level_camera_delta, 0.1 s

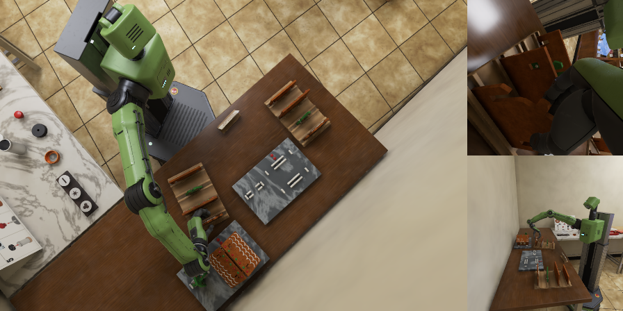R -99 1290 -56, 46 85 26, -58 7 81, 30, tips 15 24 124, 21 69 125, 4 69 125, -12 70 122. Base. Camera 1397, 0 99 16, 100 0 0

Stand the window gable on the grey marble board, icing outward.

R500500500500500500490t501510499i501495499m500494499r500501500 B500500500
